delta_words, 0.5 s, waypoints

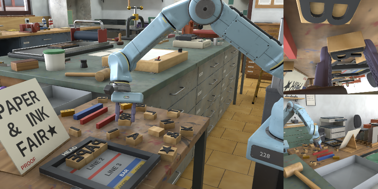R -76 355 860, -4 91 -41, 99 -1 -12, 41. Base. Camera 388, 0 30 95, 100 0 0

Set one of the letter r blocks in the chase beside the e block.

R left 40 up 31 near 85 cw 7 close 6 B500500500
